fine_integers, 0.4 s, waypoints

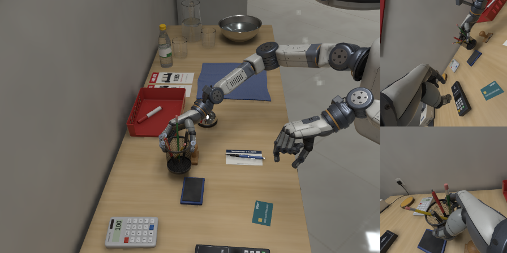R 558 -410 123, 60 61 -52, 73 -68 5, 73, tips 14 4 125, 21 92 125, 4 92 125, -13 89 122, -28 90 108. L 453 -77 241, 47 5 -88, -59 77 -26, 19, tips 15 -23 125, 15 -70 126, 6 -44 74, -10 -40 66, -21 -39 60. Camera 1027 299 888, -46 -63 -63, -78 63 -5
55823,-41011,12344,-22470,-10119,-12965,7350,1450,377,12497,2052,9208,12550,376,9245,12531,-1280,8875,12190,-2771,8986,10848,45289,-7691,24141,-9234,24989,-1599,1852,1479,-2322,12459,1530,-6973,12578,641,-4374,7390,-969,-4017,6596,-2148,-3870,5969

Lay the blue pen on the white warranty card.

57746,-52378,11650,-24302,-7529,-13934,5945,1650,2877,12397,2021,7890,12595,410,8569,12521,-1261,8670,12191,-2797,9064,10878,45284,-7688,24143,-9236,24988,-1599,1792,1497,-2366,12460,1520,-6988,12576,637,-4369,7395,-973,-4009,6599,-2101,-3883,5913
